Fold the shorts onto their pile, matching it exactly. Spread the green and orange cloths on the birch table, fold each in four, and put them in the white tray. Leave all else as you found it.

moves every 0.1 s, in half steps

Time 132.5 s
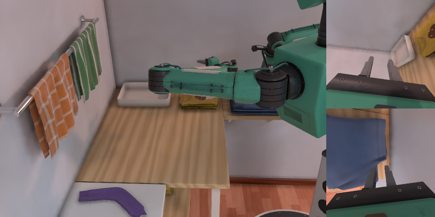C532 R631718690489591541495458591022e728654670 L539688647446517582509599485038e495655548

R486484497514494503503
R471470498527488508504
R462464495533486510500
R462464495533486508500
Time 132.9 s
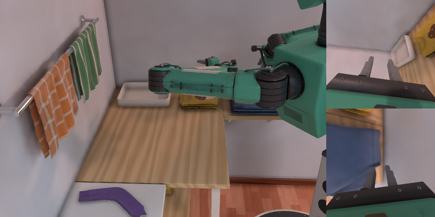C532 R625713690481581555490442581026e726654671 L539688647446517582509599485038e495655548

R463464495533486508500
R463464495533486510504
R463464495531486509500e478498507
R464462493531486509500
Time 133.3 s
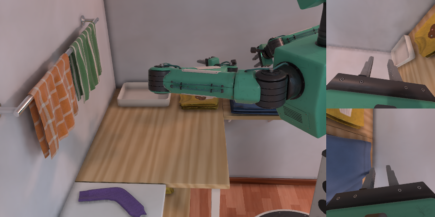C532 R617705690470565570487425565030e722654672 L539688647446517582509599485038e495655548

R462462493533486510500
R462464493533486508504
R462462493533486508500
R463462491533486510500
